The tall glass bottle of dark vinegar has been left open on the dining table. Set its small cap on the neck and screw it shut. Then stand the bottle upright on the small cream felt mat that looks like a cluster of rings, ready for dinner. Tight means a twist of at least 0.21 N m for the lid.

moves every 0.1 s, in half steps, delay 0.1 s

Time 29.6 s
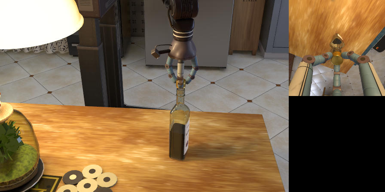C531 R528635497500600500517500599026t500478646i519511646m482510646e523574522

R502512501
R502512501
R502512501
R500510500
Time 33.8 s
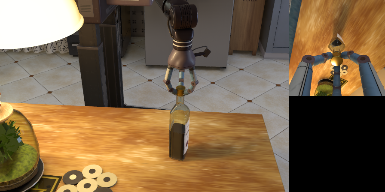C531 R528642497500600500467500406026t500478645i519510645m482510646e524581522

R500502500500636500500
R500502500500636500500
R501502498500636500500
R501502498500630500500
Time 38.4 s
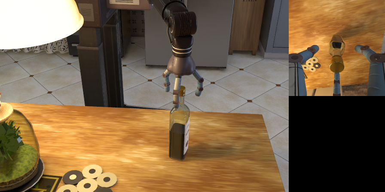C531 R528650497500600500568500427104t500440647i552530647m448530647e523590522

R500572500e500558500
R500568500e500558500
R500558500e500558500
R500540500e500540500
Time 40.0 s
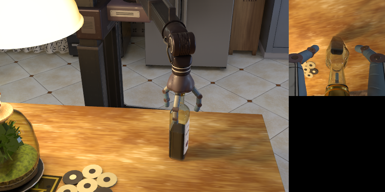C531 R528664497500600500568500427104t500440647i552530647m448530647e523603521

hold
R501506498498508499500
R501506496498518499500
R501506496499536502500
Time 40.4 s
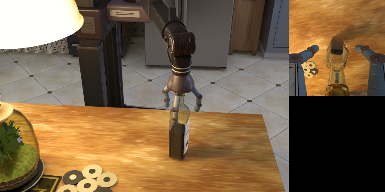C531 R528664497500600501567500425104t500440647i552530647m448530647e523603521

R501506496499556502500
R501506498499578502500
R503506497498592499500
R503506497500592500500
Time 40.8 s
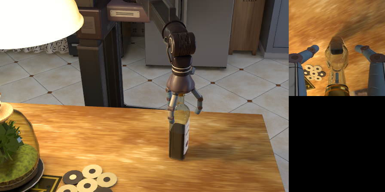C531 R527664497500600500539500408104t500440647i552530647m448530647e523603521

R501506496500582500500
R501506496500554500500
hold
R502506494500510500500
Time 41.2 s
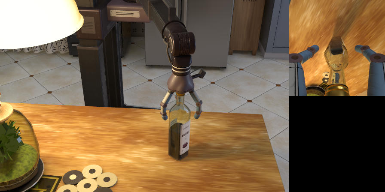C531 R528664498500600500499500400104t500440647i552530647m448530647e523603521

hold
hold
hold
hold
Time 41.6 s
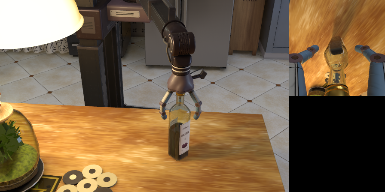C531 R528664498501600500497500400104t500440647i552530647m448530647e523603522

hold
R502508494
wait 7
R501508493500522500500
R501508493500542500500
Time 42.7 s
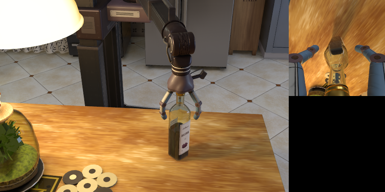C531 R528664498501600500497500400104t500440647i552530647m448530647e523603521

R501508493500560500500
R502508494502560501500
R502508494502544501500
hold
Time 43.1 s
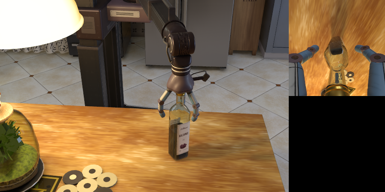C531 R528664498500600500467500405104t500440647i552530647m448530647e523603521

R502508494500510500500
hold
hold
hold
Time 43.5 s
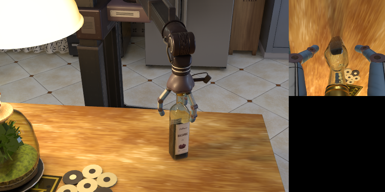C531 R528664498500600500462500408104t500440647i552530647m448530647e523603521

hold
R501506493
R501502493
R501500493
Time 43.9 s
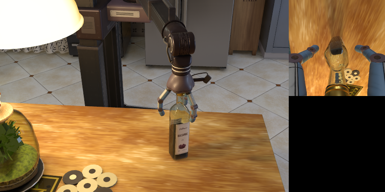C531 R528664498500600500462500408104t500440647i552530647m448530647e523603521

R501496493
R501494496
R501490496
R501488498
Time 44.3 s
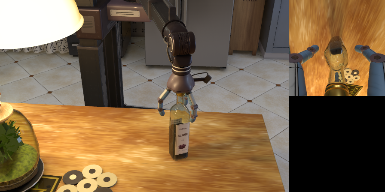C531 R528663497500600500461500408104t500440647i552530647m448530647e523602522

R500488500
R500490500
R500492500
hold
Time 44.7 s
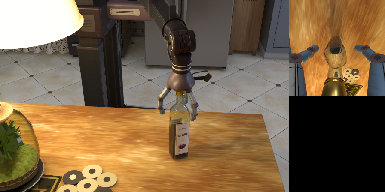C531 R528662497500600500461500408104t500440647i552530647m448530647e523600522

hold
hold
hold
R502500501497496500500t500506500i496498500m504498500
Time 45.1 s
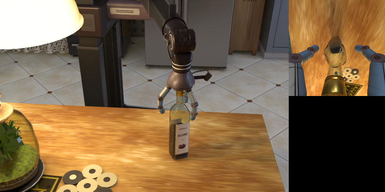C531 R528661497500600500461500408104t500440647i552530647m448530647e523600522

R500500503492492501500t500512500i492495500m509495500
R499498504484484500500t500512500i490494500m510494500
R498496506478480498500i490494500m510494500
R499494507473474498500i490494500m510494500
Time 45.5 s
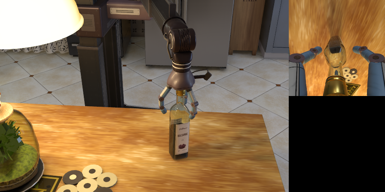C531 R528661497500600495466495406084t500451647i544525647m456525647e523600526

R499492507470472498500t500503500i490494500m510494500
R499488507469470500500t500508500i495497500m504498500
R499484507467470501500t500506500i495497500m504497500
R499482507467470501500t500505500
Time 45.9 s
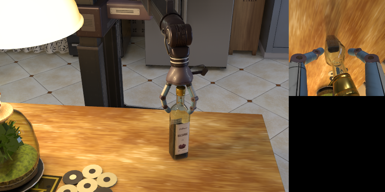C531 R528660498503598478481479404066t500457647i535520647m465520647e521600537

R499480507466470503500t500502499i497499499
R499478507466472506500t500507498i492495498m508496498
R499474507466472506500t500502499i498499499m503499499
R499472507468474507500t500507499i493496498m508496498
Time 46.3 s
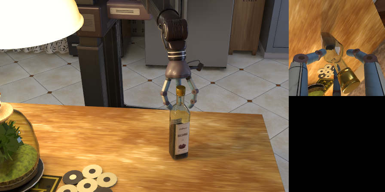C531 R527656498506592461498461408054t500463646i529517646m470517646e519600548

R499472507471476507500t500499501i504502501m497502501
R498476506475480508500t500499501i504502501
R499482504482486506500
R499490502489492504500
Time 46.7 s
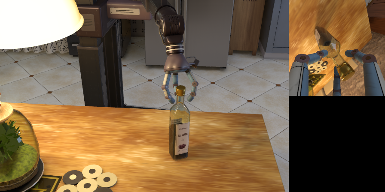C531 R527652499509585448512447416055t500464646i531518646m469518646e517599557

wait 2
R500500500
hold
Rt500503500i498499500m502499500
Rt500508500i493496500m507496500
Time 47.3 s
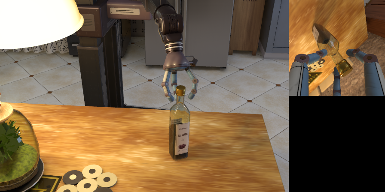C531 R527651499509583445515444418057t500464647i532518646m469518647e517599557

Rt500512500i490494500m510494500
Rt500512500i490494500m510494500
Rt500512500i490494500m511494500
Rt500503499i496498499m504498499
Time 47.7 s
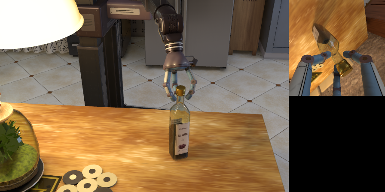C531 R527651499509583445515444418031t500478647i521512647m479512647e517599557

Rt500510496i487493494m513493494
Rt500516492i480488488m519489489
Ri480489489
hold
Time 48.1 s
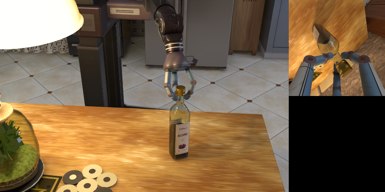C531 R527651499509583445515444418023t500481645i518510645m483510645e517599557

Rt500513494
hold
hold
R500494500
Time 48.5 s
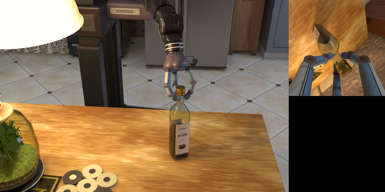C531 R527651499509583445515445418023t500481645i518510645m483509645e517599557

R500480500e500482503
R500464500e500466503
R502450501t500516492i479490488m521490488e500452503
R500448503t500518491i477489486m524489486e500452503
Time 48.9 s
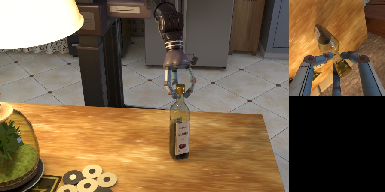C531 R527646499509583445515445418023t500481646i518509645m482508645e517595557

R500458503t500520489i474488484m526488484e500466503
Re497482503
R500490503498500499500m526488483
R500498503
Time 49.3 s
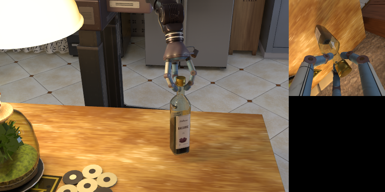C531 R527641499509583445515444418022t500482645i518509645m483508645e517590557

hold
hold
R487498497500506500500
R471500488500512500500
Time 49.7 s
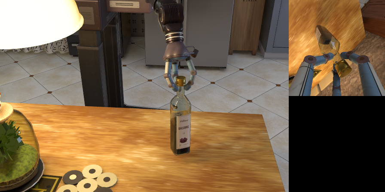C531 R527642499509583445514444418022t500482645i518509645m483508645e517590557

R445500475500524500500
R424500463500532500500
R408502454500538500500
R397502448502542501500m527489483
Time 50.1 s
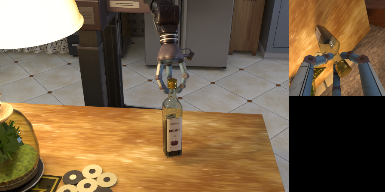C531 R516642493501584445501445416022t500482645i518509645m483508645e512590552

R395502448503544500500
R393502447503546500500
R393500447503546500500
R393502447503546500500
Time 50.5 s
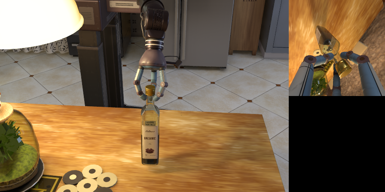C531 R498643484487585448479447418022t500482645i518509645m483509645e504591541

R394500446503544500500i473489483
R396500447501544498500
R394500446501544498500
R395502448501546498500
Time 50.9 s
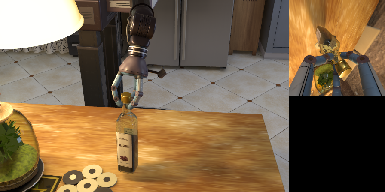C531 R480643475475586455458448425022t500482645i518509645m483509645e494590528

R394502446503546500500
R396500447503546500500
R397500448501542498500
R405500452501540498500
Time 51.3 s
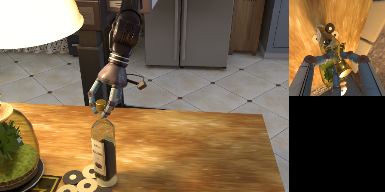C531 R462644466465587464440450438022t500482645i518509645m483509645e484591513

R423500461501532498500
R445498472501524498500t500517491i473490483m527489483
R470498486
R488496495500506500500
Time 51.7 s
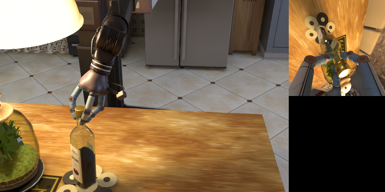C531 R450644460461587471430451448021t500483645i518509645m483509645e476590504

hold
R500498503
hold
hold
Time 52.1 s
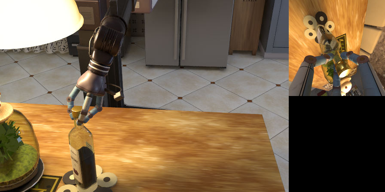C531 R450644460461587471429452448021t500483644i518509645m483509645e475590503

hold
Ri472490482m528489482
hold
R500498503
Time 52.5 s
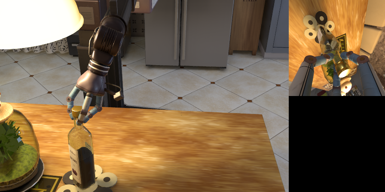C531 R450644460461587471429452448021t500483644i517509645m483509645e475590503

hold
R500498503
hold
Rt500516492
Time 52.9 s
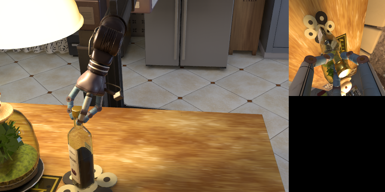C531 R450644460461587471429452448021t500483644i517509645m483509645e475590503

R502502501e503508503
R502514501e503520503
R502528501e503534503
R500534503e503540503
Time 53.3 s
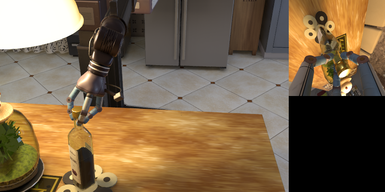C531 R450646460461587471429451448021t500483645i517509645m483509645e475592503

R500528503t500515492i471490482m529489481e503532503
Re500518500
hold
Rm528490483
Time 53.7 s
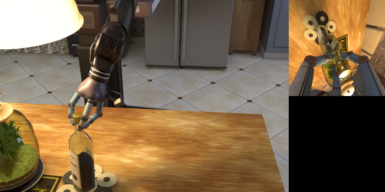C531 R450650461461587471430451449021t500483644i517510645m483509645e476596504

hold
hold
R502496501t500514493m529489482
hold
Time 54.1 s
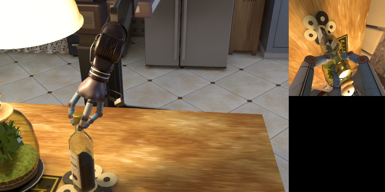C531 R450650461461587471430451448021t500483644i517510645m483510645e476596504

hold
R500498500
hold
R502496501
